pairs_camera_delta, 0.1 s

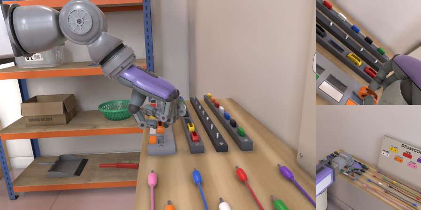R 2 49 471, 5 96 28, 100 -5 0, 0, tips 17 38 103, 18 62 104, 7 33 74, -8 29 67, -17 31 60. Base. Camera 212, -5 -96 -28

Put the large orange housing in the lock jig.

position x=+1 y=+4 z=+2 rotation rx=-0.1 ry=+0.0 rz=+0.1 thumb thumb_x=+0 thumb_y=+2 thumb_z=-1 index index_x=+0 index_y=-1 index_z=-1 middle middle_x=+0 middle_y=+0 middle_z=+0 ring ring_x=+0 ring_y=+0 ring_z=-1 little little_x=+1 little_y=+0 little_z=+1 | base forward=+0 left=+0 turn_left=+0.0
